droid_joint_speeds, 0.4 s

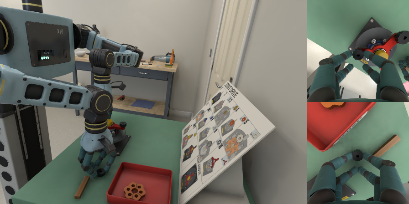R joints 85 52 -110 113 -103 69 9, 409 -192 18, 0 0 -100, -56 -83 0, 20, tips 19 -18 131, 19 18 131, -19 7 127, -19 -7 127. L joints 73 20 -87 118 -105 95 47, 322 -1 98, 0 0 -100, 65 -76 0, 25, tips 18 20 132, 19 -20 131, -19 -18 131, -19 20 131. Torso joints 729. Base. Camera 647 -583 403, -20 92 -34, 97 24 9

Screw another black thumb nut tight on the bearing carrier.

[0.00, 0.00, 0.00, 0.00, 0.00, 0.00, 0.00, 0.95, 0.000, 0.000, 0.000, 0.000, 0.000, 0.000, 0.000, 0.000, 0.000, 0.000, 0.000, 0.000, -0.02, -0.03, 0.01, -0.02, -0.03, 0.03, 0.35, 0.95, 0.001, -0.024, -0.011, 0.000, 0.035, -0.013, 0.000, 0.033, -0.015, 0.000, -0.033, -0.013, 0.000, 0.000, 0.000, 0.000]
